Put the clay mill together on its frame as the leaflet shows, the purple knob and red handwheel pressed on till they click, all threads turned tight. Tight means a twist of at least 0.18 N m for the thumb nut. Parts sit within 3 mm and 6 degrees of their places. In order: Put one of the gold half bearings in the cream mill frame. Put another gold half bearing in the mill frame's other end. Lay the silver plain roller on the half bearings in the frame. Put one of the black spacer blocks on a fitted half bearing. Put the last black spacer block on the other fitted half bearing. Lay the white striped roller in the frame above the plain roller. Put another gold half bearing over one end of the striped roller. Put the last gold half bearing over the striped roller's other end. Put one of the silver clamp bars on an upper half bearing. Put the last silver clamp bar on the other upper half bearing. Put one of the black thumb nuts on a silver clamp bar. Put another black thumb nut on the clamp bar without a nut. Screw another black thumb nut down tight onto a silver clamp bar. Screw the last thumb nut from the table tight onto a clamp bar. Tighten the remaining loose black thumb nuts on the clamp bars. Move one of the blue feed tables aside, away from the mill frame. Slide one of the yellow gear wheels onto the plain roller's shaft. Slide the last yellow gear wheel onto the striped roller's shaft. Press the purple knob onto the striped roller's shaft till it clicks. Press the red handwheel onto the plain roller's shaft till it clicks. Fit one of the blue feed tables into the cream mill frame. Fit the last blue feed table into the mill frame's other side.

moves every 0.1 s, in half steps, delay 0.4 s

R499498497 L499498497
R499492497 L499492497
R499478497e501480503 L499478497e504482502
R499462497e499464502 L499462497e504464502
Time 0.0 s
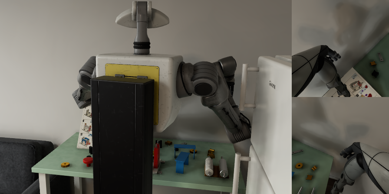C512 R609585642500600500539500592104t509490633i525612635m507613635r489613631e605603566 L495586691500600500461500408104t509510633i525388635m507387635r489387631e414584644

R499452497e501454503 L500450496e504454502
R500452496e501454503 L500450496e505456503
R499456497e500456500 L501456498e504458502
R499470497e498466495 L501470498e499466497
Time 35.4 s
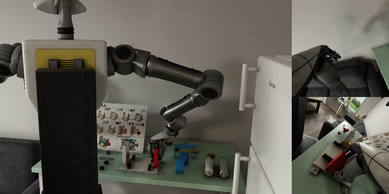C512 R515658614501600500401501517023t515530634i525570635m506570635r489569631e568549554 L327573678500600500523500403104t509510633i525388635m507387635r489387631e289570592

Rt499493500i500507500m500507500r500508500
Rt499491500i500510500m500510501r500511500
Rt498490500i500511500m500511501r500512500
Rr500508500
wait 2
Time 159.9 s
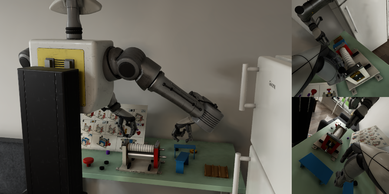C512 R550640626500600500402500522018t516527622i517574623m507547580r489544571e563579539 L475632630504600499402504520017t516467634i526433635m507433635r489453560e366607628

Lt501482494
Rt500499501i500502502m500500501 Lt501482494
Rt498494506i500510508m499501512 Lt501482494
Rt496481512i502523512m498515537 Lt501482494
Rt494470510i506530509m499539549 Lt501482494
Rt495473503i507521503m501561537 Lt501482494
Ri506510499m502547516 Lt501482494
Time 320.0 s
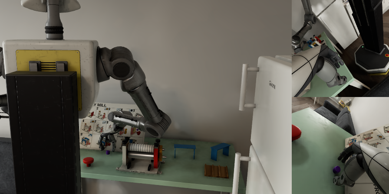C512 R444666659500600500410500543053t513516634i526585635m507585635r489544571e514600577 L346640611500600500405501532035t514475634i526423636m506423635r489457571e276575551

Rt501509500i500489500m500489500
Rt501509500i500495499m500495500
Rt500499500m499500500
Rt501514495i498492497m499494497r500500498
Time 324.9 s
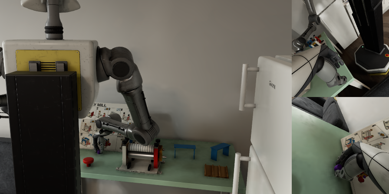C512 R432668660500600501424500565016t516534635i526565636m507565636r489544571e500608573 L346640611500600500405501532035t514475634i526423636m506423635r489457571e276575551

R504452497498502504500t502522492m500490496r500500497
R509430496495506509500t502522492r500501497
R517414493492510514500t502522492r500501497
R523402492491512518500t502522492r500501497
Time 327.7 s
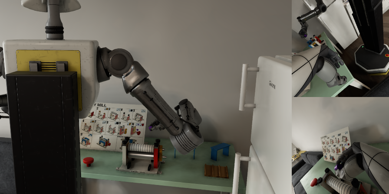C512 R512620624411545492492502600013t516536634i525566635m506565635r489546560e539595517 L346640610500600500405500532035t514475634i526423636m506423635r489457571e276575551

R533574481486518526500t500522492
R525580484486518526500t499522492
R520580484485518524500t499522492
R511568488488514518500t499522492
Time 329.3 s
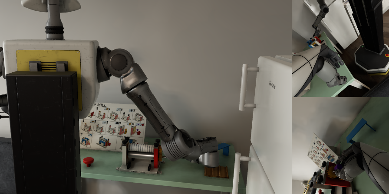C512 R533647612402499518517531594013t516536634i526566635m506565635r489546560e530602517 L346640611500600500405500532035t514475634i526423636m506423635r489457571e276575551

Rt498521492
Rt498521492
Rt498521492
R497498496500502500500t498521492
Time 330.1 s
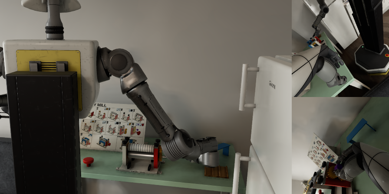C512 R533647612402499518517531594013t516536634i526566635m506565635r489546560e530602517 L346640611500600500405500532035t514475634i526423636m506423635r489457571e276575551

R488498501t498521492
R489500499t498521492
R491500500t498521492
R491498500t498521492
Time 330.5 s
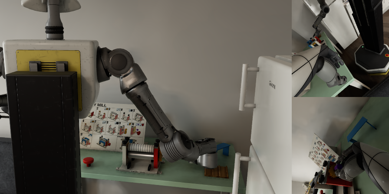C512 R531647612402497520518531594013t516536634i526566635m506565635r489546560e529603516 L346640611500600500405500532035t514475634i526423636m506423635r489457571e276575551

Rt498521492
Rt497521492
Rt497521492
Rt497521492
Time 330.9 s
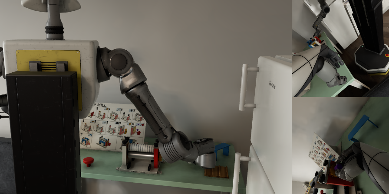C512 R529647612402497519518531594013t516536634i526566635m506565635r489546560e528604515 L346640611500600500405500532035t514475634i526423636m506423635r489457571e276575551

Rt498524491i498486495m500489495
R494498499t499528489i497484494m500487494
R487500500t499529488i497483494m500486494
R483500502500498500500t499529488
R484498500t499529488
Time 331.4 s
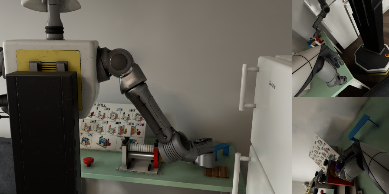C512 R529647612402497519518531594013t516536634i526566635m506565635r489546560e528604515 L346640611500600500405500532035t514475634i526423636m506423635r489457571e276575551

R486496501t499530488
R486496501t499530488m498487494
R491496500t499530488
R499496497t499530487
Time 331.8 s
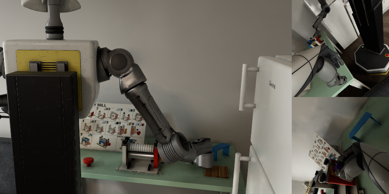C512 R526647613402497519517531594012t516536634i527565635m508564635r489546560e527604515 L346640611500600500405500532035t514475634i526423636m506423635r489457571e276575551

R504498497t499530487
R506498497t499530487i496483493
R504498497t499530487
R501498498t499530487
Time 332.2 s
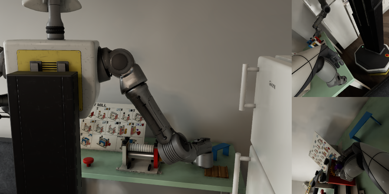C512 R526647613402497519517531594012t516536634i527565635m506564635r489546560e527604514 L346640611500600500405500532035t514475634i526423636m506423635r489457571e276575551

R499498497t499530487
Rt499530487
Rt499530487
Rt499530487
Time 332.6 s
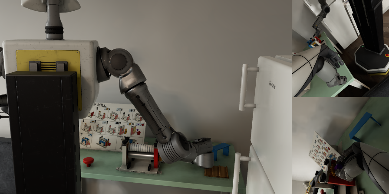C512 R527647613402497519517531594012t516536634i526565635m506564635r489546560e527604515 L346640611500600500405500532035t514475634i526423636m506423635r489457571e276575551

Rt499530487
Rt499530487
Rt498530487
Rt498530487
Rt498530487
Rt498530487
Rt498530487
Rt498526490i497485494m500489495
Rt499511497i499494498m500495498
Rt500499500i501500500m499500500
Ri500501500m500501500
hold
Rt500500499i499501500m500501500
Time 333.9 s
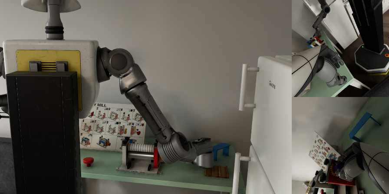C512 R527647613402497519517531594012t516536634i525565635m506564635r489546560e527604515 L346640611500600500405500532035t514475634i526423636m506423635r489457571e276575551

Rt500499500i500502500m500502500
Rt499495500i500506500m500506500r500499502
Rt499491500i500508500m500509500r500499506
Rt498490500i500510500m500511500r500497507
Rt498490500i500510500m501511500r500498507
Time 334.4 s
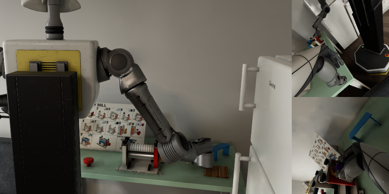C512 R527647613402497519517531594017t516534634i525568636m506566635r489546560e527604515 L346640611500600500405500532035t514475634i526423636m506423635r489457571e276575551

Rt498490500i500510500m501511500r500499505
Ri500507500
hold
Rr500500501
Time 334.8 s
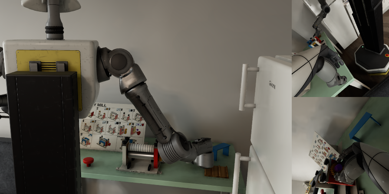C512 R527647613402497519517531594041t514522634i526580636m506579635r489543568e527604515 L346640611500600500405500532035t514475634i526423636m506423635r489457571e276575551

Rt500499500
hold
hold
hold
R501498498
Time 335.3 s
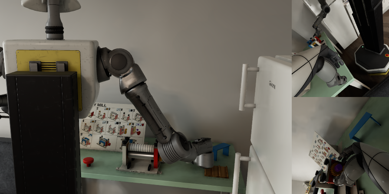C512 R527647613402497519517531594055t513515634i526586636m507587635r489543571e527604515 L346640611500600500405500532035t514475634i526423636m506423635r489457571e276575551

R504498497
R512498495
R522498493
R532488492
R536474492
R522446493
R499414497501500498500e520474454
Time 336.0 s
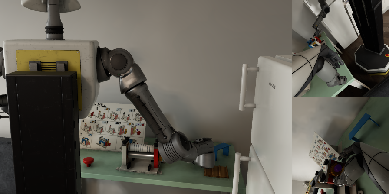C512 R529647612402497519517531594055t513515634i526586636m507587635r489543571e528604515 L346640611500600500405500532035t514475634i526423636m506423635r489457571e276575551

R472408501505494491500
R452420501511488483500
R441442504516484479500
R440462506519482478500
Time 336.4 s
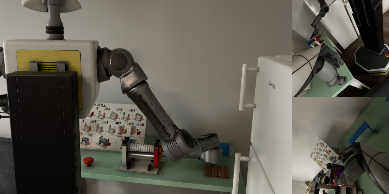C512 R534636612402498519517531594055t513515634i526586636m507587635r489543571e532599511 L346640611500600499405500532035t514475634i526423636m506423635r489457571e276575551

R440472506519482476500
R438474505518482475500
R437474503518482475500
R437472503518480475500
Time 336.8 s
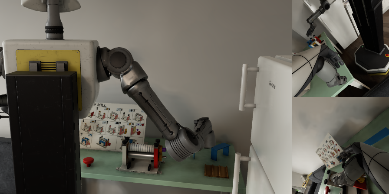C512 R524624612401510510512521597055t513515634i526586636m507587635r489543571e534597506 L346640610500600500405500532035t514475634i526423636m506423635r489457571e276575551

R437472503518480475500
R436472504518482475500
R436472504518482475500
R437472503519482474500
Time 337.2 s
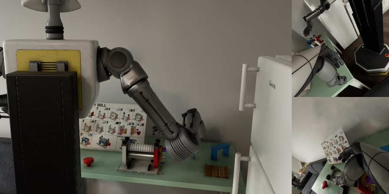C512 R509619613404529497499505600055t513515634i526586636m507587635r489543571e534597505 L346640611500600500405500532035t514475634i526423636m506423635r489457571e276575551

R437472503519480474500
R438474501518482475500
R459482501513488484500
R482492499
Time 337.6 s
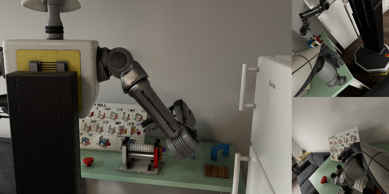C512 R496614614413548490485493599055t513515634i526586636m507587635r489543571e535596507 L346640611500600500405500532035t514475634i526423636m506423635r489457571e276575551

hold
R502498496
R501498498500500500500
R479490500505494491500
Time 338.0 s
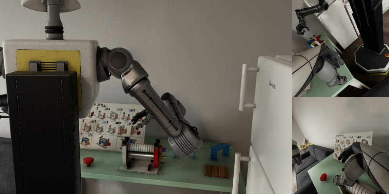C512 R487611614421560487474487596055t513515634i526586636m507587635r489543571e537595510 L346640611500600500405500532035t514475634i526423636m506423635r489457571e276575551

R454480500512486482500
R440482502517482477500
R436492502518480475500
R436504500519480474500
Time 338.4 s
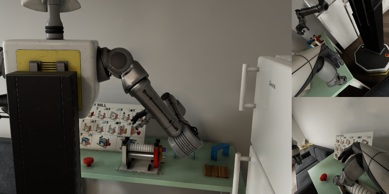C512 R487611614421560487474487596055t513515634i526586636m507587635r489543571e537595510 L346640610500600500405500532035t514475634i526423636m506423635r489457571e276575551

R436514500519482474500
R436520500518482475500e477524538
R436520500518482475500
R434520501518482475500
